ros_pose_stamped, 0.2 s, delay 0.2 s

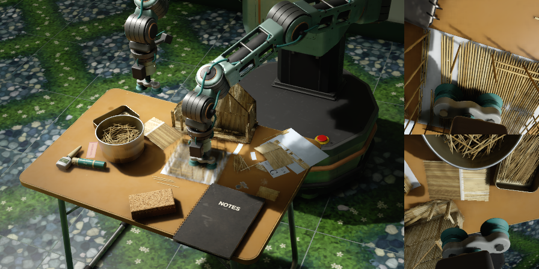R 598 -212 139, 0 0 -100, 0 -100 0, 40. L 681 -12 2, 0 0 -100, 14 -99 0, 0. Camera 1853 678 1193, -67 -39 -63, -46 89 -6
right_pose: {position: {x: 0.5983, y: -0.2125, z: 0.1394}, orientation: {x: -1.000, y: 0.000, z: 0.000, w: 0.000}}
right_gripper: {position: 0.0400}
left_pose: {position: {x: 0.6813, y: -0.0118, z: 0.0020}, orientation: {x: -0.998, y: -0.069, z: -0.001, w: 0.000}}
left_gripper: {position: 0.0000}

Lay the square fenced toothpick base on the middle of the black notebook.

right_pose: {position: {x: 0.5986, y: -0.2125, z: 0.1390}, orientation: {x: -1.000, y: 0.000, z: 0.000, w: 0.000}}
left_pose: {position: {x: 0.6836, y: -0.0043, z: 0.0331}, orientation: {x: -0.998, y: -0.066, z: -0.001, w: 0.001}}
